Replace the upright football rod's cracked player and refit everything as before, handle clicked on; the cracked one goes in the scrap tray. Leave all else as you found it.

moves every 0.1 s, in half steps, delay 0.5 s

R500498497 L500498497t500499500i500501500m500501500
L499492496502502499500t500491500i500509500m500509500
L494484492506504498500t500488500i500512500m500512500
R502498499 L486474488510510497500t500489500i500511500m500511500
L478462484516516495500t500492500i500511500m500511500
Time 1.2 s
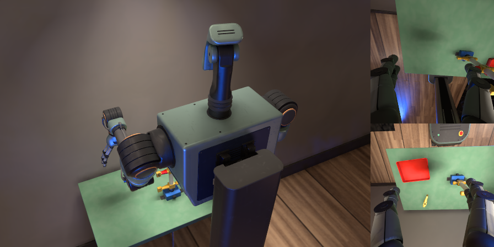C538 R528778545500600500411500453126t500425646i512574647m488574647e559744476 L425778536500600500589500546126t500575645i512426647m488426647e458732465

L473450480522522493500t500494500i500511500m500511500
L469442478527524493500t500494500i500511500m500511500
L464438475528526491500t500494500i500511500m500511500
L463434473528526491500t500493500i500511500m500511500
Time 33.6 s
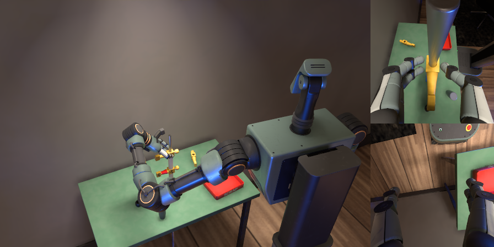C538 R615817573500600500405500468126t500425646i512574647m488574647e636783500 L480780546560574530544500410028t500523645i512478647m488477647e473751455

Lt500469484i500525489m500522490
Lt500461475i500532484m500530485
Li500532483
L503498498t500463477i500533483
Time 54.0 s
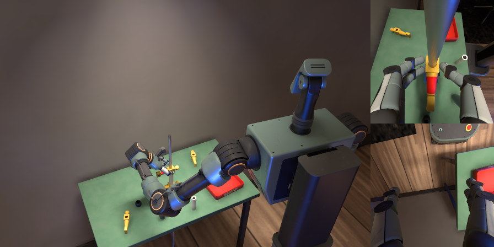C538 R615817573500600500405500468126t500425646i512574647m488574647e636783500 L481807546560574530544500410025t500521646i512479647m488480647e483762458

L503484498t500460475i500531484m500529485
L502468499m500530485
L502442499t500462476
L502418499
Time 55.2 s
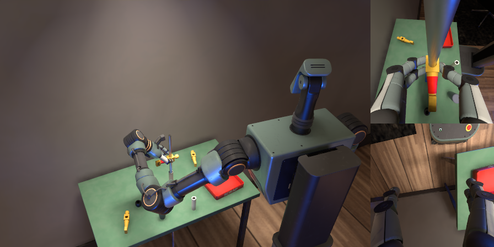C538 R615817573500600500405500468126t500425646i512574647m488574647e636783500 L481783546560574530544500410017t500517645i512482647m488483646e473751455

L506410498
L515434496500500500500
L541466495500498500500
L570488493500496500500
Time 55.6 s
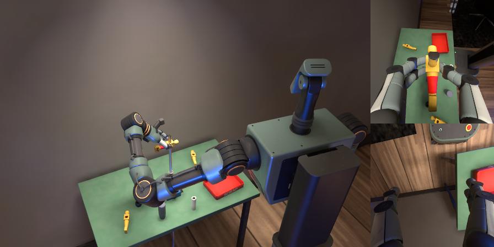C538 R615817573500600500405500468126t500425646i512574647m488574647e636783500 L481760546560574529544500410017t500517645i512482647m488483646e467742457

L594510490500496500500
L607524490500494500500
L606540491502494499500
L598554495502494499500
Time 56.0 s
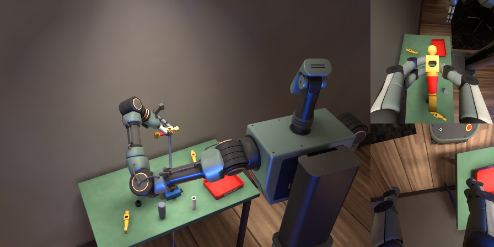C538 R615817573500600500405500468126t500425646i512574647m488574647e636783500 L482744546560574530544500410017t500517645i512482647m488483646e465737460

L588568497
L581578502499498498500
L574586505500498500500
L565592507500498500500
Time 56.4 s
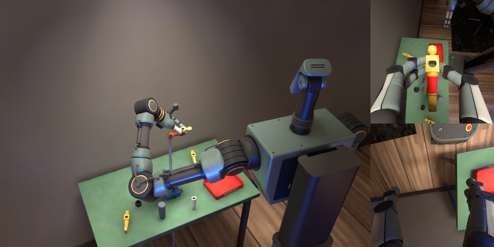C538 R615817573500600500405500468126t500425646i512574647m488574647e636783500 L501747544559575532548500412017t500517645i512482647m488483646e466740454

L557594510
L551596515
L549600519500502500500
L545602521
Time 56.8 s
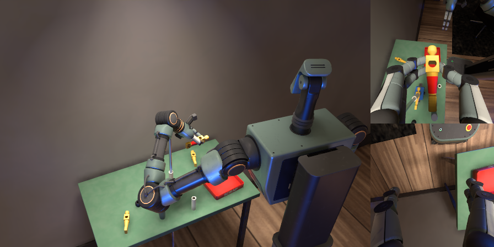C538 R615817573500600500405500468126t500425646i512574647m488574647e636783500 L517760544558574533549500413017t500517645i512482647m488483646e475754456

L542600523501504502500
L541598525501504502500
L541596529501504502500
L541596529500504500500
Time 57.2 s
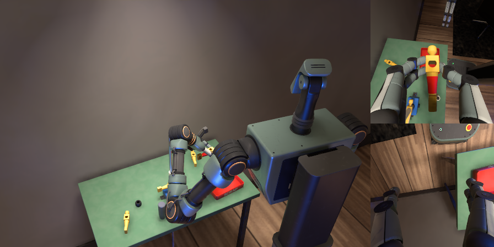C538 R615817573500600500405500468126t500425646i512574647m488574647e636783500 L530782548559574534550500414017t500517645i512482647m488483646e506778458

L544598532500506500500
L543598531
L537590527501504502500t500463477i500532483
L531580522501504502500
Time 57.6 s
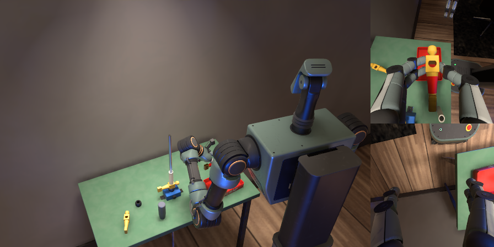C538 R616817573500600500405500468126t500425646i512574647m488574647e636783500 L539804553560573532548500412017t500517645i512482647m488483646e528784461

L520560513
L508536504
L501518502
R500498497 L500504500
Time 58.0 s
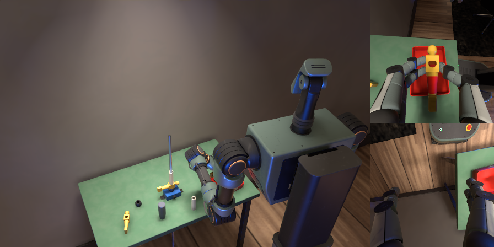C538 R616817573500600500405500468126t500425646i512574647m488574647e636783500 L547822559561573530545500410017t500517645i512482647m488483646e537784466

hold
hold
hold
hold
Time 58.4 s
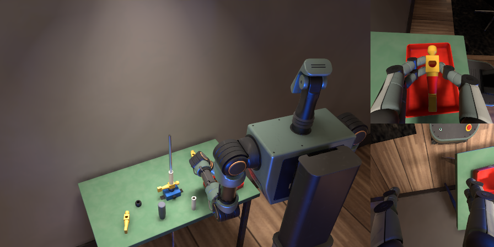C538 R616817573500600500405500468126t500425646i512574647m488574647e636783500 L552836562561573529543500410017t500518645i512482647m488483646e541784470

L499498498
hold
L499498498
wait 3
L500508497
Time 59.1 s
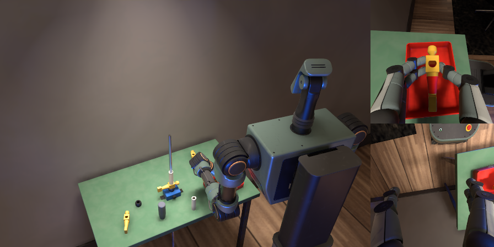C538 R616817573500600500405500468126t500425646i512574647m488574647e636783500 L551837562561574529543500410017t500518645i512482647m488483646e540784470

L501520494500500503500
L501532494
L502540496500500503500
L500538497
L500532497
L500522497
L500514497
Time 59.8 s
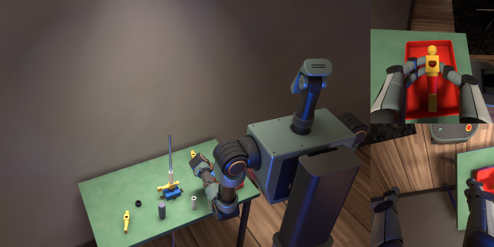C538 R616817573500600500405500468126t500425646i512574647m488574647e636783500 L551839562561574529543500410017t500518645i512482647m488483646e540784470

L500506497
L500500500
hold
hold
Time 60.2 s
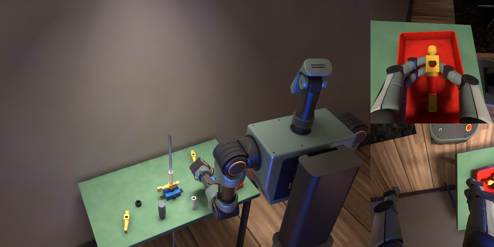C538 R616817573500600500405500468126t500425646i512574647m488574647e636783500 L551847562560575529543501410017t500518645i512482647m488483646e540784471

L502500499500498500500t500471484i500525488m500523489
Lt500489496i500509497m500508497
Lt500501500i500499500m500499500
L499498498t500502500i500498500m500498500
L494490495t500502500i500497500m500497500
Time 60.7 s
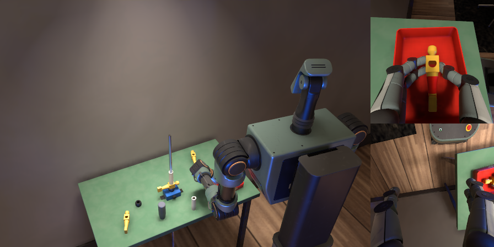C538 R616817573500600500405500468126t500425646i512574647m488574647e636783500 L551849562560575529543501410017t500518645i512482647m488483646e540784472

L484478492t500503500i500496500m500496500
L470462487500494500500t500512500i500489500m500488500
L458448484500486500500t500514500i500487500m500486500
L453444490500476500500
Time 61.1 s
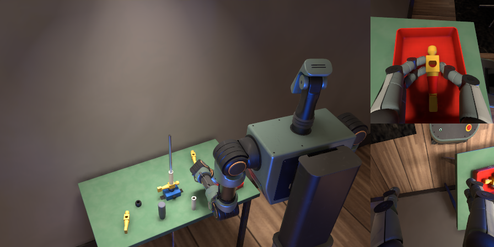C538 R616817573500600500405500468126t500425646i512574647m488574647e636783500 L551849562560575530544501410022t500521645i512480647m488482646e540784471

L453448500500468500500m500494500
L454452512500464500500
L455458521502464499500
L461466524502464499500
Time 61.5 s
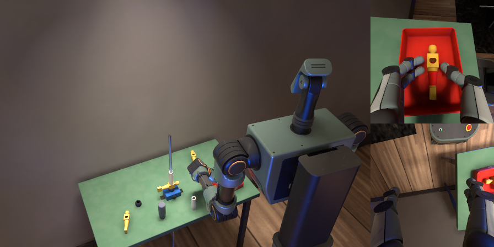C538 R616817573500600500405500468126t500425646i512574647m488574647e636783500 L547843560558575531546501411037t500528645i512473647m488474646e538784469

L463472527500462500500
L464476532500464500500
L463480537500462500500
L467486539500464500500
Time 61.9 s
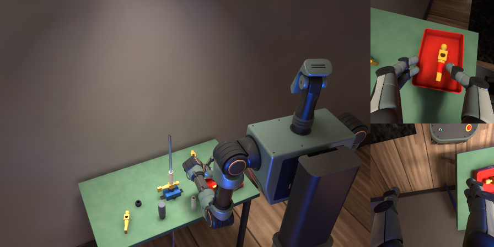C538 R616817573500600500405500468126t500425646i512574647m488574647e636783500 L535832562549575545568501426052t500536645i512466647m488466646e533784460

L471492544500464500500
L471500551501462502500
L472506556501462502500
L475512563500462500500
